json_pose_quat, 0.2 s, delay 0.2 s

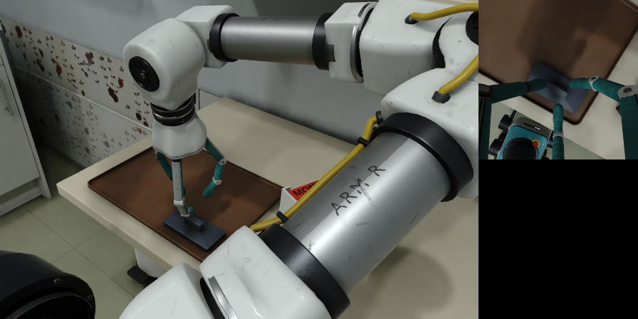R 475 4 885, 24 5 -97, -10 -99 -7, 37, tips 0 -26 200, 21 12 200, -21 12 200. Camera 50 -319 1337, 72 39 -57, 50 -87 4
{"arm": {"position": [0.475, 0.004, 0.885], "rotation": [0.031, -0.991, 0.054, -0.117], "gripper": 0.037, "thumb": [0.000, -0.026, 0.200], "index": [0.021, 0.012, 0.200], "middle": [-0.021, 0.012, 0.200]}}

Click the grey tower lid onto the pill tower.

{"arm": {"position": [0.472, 0.012, 0.876], "rotation": [0.019, -0.994, 0.043, -0.094], "gripper": 0.038, "index": [0.022, 0.012, 0.200], "middle": [-0.022, 0.013, 0.200]}}
